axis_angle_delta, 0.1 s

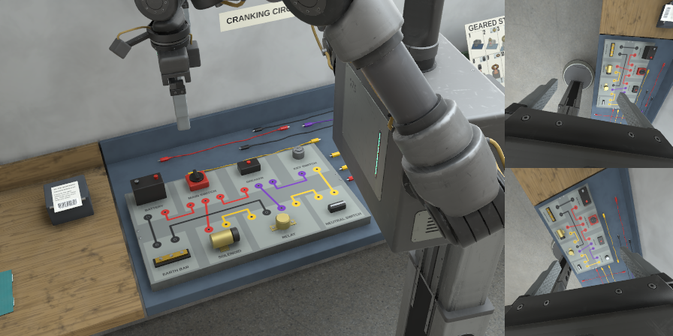R 404 -488 565, 0 0 -100, 0 -100 0, 110. L 448 -84 591, 0 0 -100, 0 -100 0, 110. Base. Camera 457 794 1135, -12 -77 -63, -98 19 -5

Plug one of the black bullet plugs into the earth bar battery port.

right position: 0.3 0.2 0.0; rotation: -0.69 0.72 0.14 0.2
left position: 0.3 0.2 -0.1; rotation: -0.74 0.67 0.06 0.2
base: -3.8 0.1 -2.9
